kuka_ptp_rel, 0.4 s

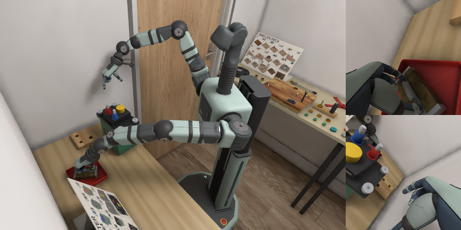R joints 158 14 -12 92 -20 -35 -29, 560 -275 290, -1 -1 -100, 90 44 -1, 68, tips 9 -23 97, 12 79 106, 6 37 62, -8 34 55. L joints 99 -10 19 36 20 -23 -11, 721 61 41, 0 -1 -100, -100 7 0, 37, tips 12 -5 104, 12 -73 105, 6 -37 57, -9 -34 51. Torso joints 720. Base. Camera 522 793 974, -21 -73 -65, -97 23 6

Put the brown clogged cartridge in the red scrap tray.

R: PTP_REL {A1 0.12, A2 0.00, A3 -0.05, A4 0.14, A5 -0.01, A6 0.04, A7 -0.04}
R: GRIP(67.7)
L: PTP_REL {A1 1.23, A2 0.09, A3 0.26, A4 0.91, A5 0.25, A6 -0.28, A7 0.05}
L: GRIP(37.3)
L: SET_thumb({thumb_x -0.1, thumb_y -4.4, thumb_z 0.2})
L: SET_index({index_x -0.1, index_y -0.2, index_z 1.0})
L: SET_middle({middle_x 0.0, middle_y 1.2, middle_z 3.5})
L: SET_ring({ring_x 0.0, ring_y -0.3, ring_z 1.9})
